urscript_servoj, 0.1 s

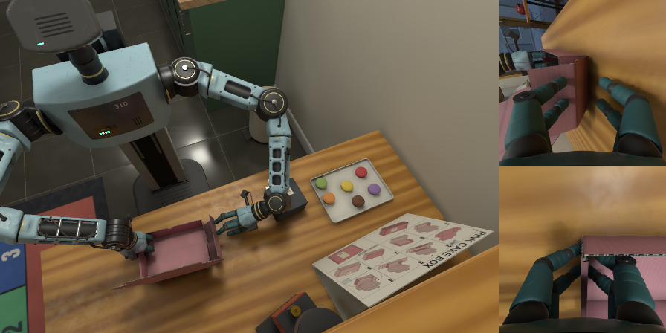R joints 101 24 -126 103 94 -57 -10, 424 -84 810, 0 0 -100, 10 100 0, 0, tips 19 -7 130, 19 10 130, -19 9 130, -19 -7 130. L joints 72 60 -100 80 150 -64 -106, 464 200 847, -9 -84 -54, 6 54 -84, 43, tips 19 30 131, 19 -29 131, -19 -29 131, -19 29 131. Torso joints 671. Base. Camera 731 173 1795, -43 18 -89, 37 93 2
servoj([1.7682, 0.4126, -2.2035, 1.7973, 1.6414, -0.9927, -0.1693]) # right
rq_move(254) # right
set_thumb([0.019, -0.007, 0.130]) # right
set_index([0.019, 0.010, 0.130]) # right
set_middle([-0.019, 0.009, 0.130]) # right
set_ring([-0.019, -0.007, 0.130]) # right
servoj([1.2604, 1.0424, -1.7467, 1.3927, 2.6137, -1.1096, -1.8511]) # left
rq_move(157) # left
set_thumb([0.019, 0.030, 0.131]) # left
set_index([0.019, -0.029, 0.131]) # left
set_middle([-0.019, -0.029, 0.131]) # left
set_ring([-0.019, 0.029, 0.131]) # left
set_torso([0.671])
set_base([0.000, 0.000, 0.0000])

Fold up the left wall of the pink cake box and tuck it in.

servoj([1.7527, 0.4050, -2.2106, 1.7846, 1.6344, -0.9833, -0.1700]) # right
rq_move(255) # right
set_thumb([0.019, 0.005, 0.124]) # right
set_index([0.019, -0.007, 0.122]) # right
set_middle([-0.019, -0.007, 0.121]) # right
set_ring([-0.019, 0.010, 0.121]) # right
servoj([1.2197, 1.0232, -1.6595, 1.4989, 2.5293, -1.0316, -1.7198]) # left
rq_move(217) # left
set_thumb([0.019, 0.017, 0.128]) # left
set_index([0.019, -0.011, 0.126]) # left
set_middle([-0.019, -0.010, 0.126]) # left
set_ring([-0.019, 0.010, 0.126]) # left
set_base([0.000, 0.000, 0.0001])
